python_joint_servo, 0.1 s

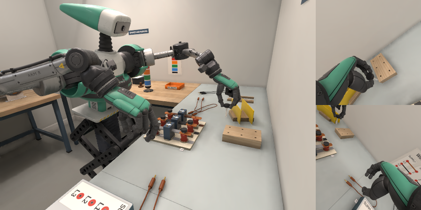R joints 117 92 -93 122 90 -66 11, 462 -325 990, -1 0 -100, 94 35 -1, 32, tips 15 23 124, 24 71 125, 7 71 126, -10 40 66, -22 39 59. L joints 110 37 -99 94 64 -66 64, 623 103 939, 1 0 -100, -100 1 -1, 18, tips 14 -30 124, 24 -64 126, 6 -63 125, -10 -41 57, -22 -41 52. Torso joints 199. Base. Camera 701 -630 1216, -47 81 -36, 88 48 -6
right.servo_j([2.036, 1.603, -1.623, 2.128, 1.573, -1.149, 0.199])
right.gripper.move(0.032)
right.move_thumb(0.015, 0.023, 0.124)
right.move_index(0.024, 0.071, 0.125)
right.move_middle(0.007, 0.071, 0.126)
right.move_ring(-0.010, 0.040, 0.066)
right.move_little(-0.022, 0.039, 0.059)
left.servo_j([1.919, 0.653, -1.729, 1.647, 1.117, -1.158, 1.112])
left.gripper.move(0.018)
left.move_thumb(0.014, -0.030, 0.124)
left.move_index(0.024, -0.064, 0.126)
left.move_middle(0.006, -0.063, 0.125)
left.move_ring(-0.010, -0.041, 0.057)
left.move_little(-0.022, -0.041, 0.052)
torso.move(0.199)
base.move(0.000, 0.000, 0.000)

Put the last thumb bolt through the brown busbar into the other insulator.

right.servo_j([2.035, 1.604, -1.624, 2.129, 1.571, -1.148, 0.200])
right.move_little(-0.021, 0.039, 0.059)
left.servo_j([1.955, 0.777, -1.740, 1.913, 1.091, -1.235, 1.235])
left.gripper.move(0.003)
left.move_thumb(0.016, -0.047, 0.119)
left.move_index(0.023, -0.055, 0.123)
left.move_middle(0.006, -0.057, 0.123)
left.move_ring(-0.010, -0.042, 0.056)
left.move_little(-0.022, -0.042, 0.051)
